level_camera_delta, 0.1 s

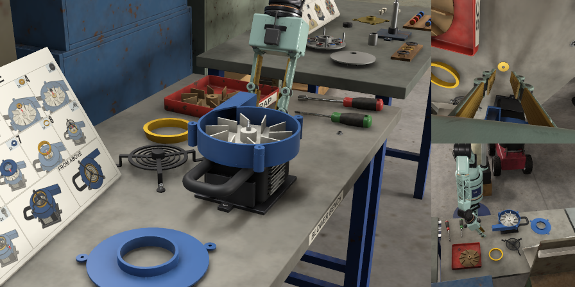R 118 554 1406, -17 91 -38, 92 0 -39, 46. Base. Camera 603, 0 40 92, 100 0 0

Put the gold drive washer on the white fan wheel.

R500502504475510512500 B500500500
